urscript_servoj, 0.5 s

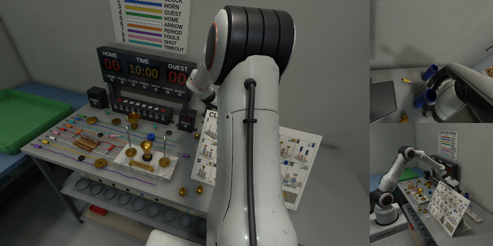R joints -18 36 90 -63 57 84, 730 92 102, 0 0 -100, 65 -76 0, 55, tips 21 28 177, 34 105 178, 9 104 178, -14 57 94, -30 55 85. Torso joints 574. Base. Camera 21 93 634, 77 16 -62, 27 -96 8
servoj([-0.3077, 0.6298, 1.5783, -1.1032, 0.9875, 1.4577])
rq_move(152)
set_thumb([0.021, 0.028, 0.177])
set_index([0.034, 0.105, 0.178])
set_middle([0.009, 0.104, 0.178])
set_ring([-0.014, 0.057, 0.094])
set_little([-0.030, 0.055, 0.085])
set_torso([0.574])
set_base([0.000, 0.000, 0.0000])

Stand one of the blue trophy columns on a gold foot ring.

servoj([-0.3094, 0.6289, 1.5771, -1.1025, 0.9902, 1.4562])
rq_move(172)
set_thumb([0.022, 0.033, 0.177])
set_index([0.034, 0.099, 0.178])
set_middle([0.009, 0.099, 0.178])
